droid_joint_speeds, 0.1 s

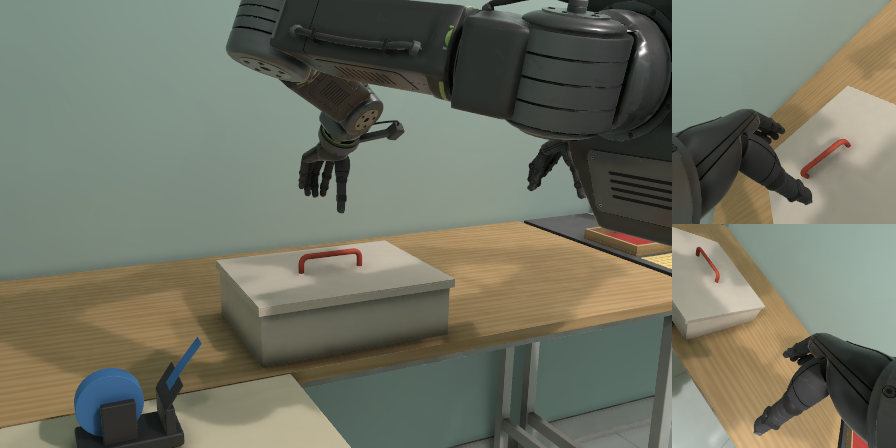R joints 92 74 -101 123 57 -55 50, 490 -271 241, 0 0 -100, 99 17 0, 81, tips 12 -11 103, 17 85 105, 3 89 105, -11 91 102, -23 88 86. L joints 101 29 -117 89 57 -46 72, 639 99 237, 10 -1 -100, -98 15 -10, 78, tips 13 6 104, 17 -85 105, 3 -84 105, -11 -85 102, -23 -82 89. Torso joints 785. Base. Camera -355 697 492, 83 -51 -25, -52 -85 0

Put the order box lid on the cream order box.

[0.00, 0.00, 0.00, 0.00, 0.00, 0.00, 0.00, 0.00, 0.000, 0.000, 0.000, 0.000, 0.000, 0.000, 0.000, 0.000, 0.000, 0.000, 0.000, 0.000, 0.000, 0.000, 0.000, 0.09, 0.20, 0.02, 0.31, -0.14, -0.09, 0.13, 0.00, 0.000, 0.011, -0.005, 0.001, -0.016, -0.011, 0.000, -0.011, 0.000, 0.000, -0.012, 0.000, 0.003, -0.012, 0.000, 0.000, 0.000, 0.000, 0.00]
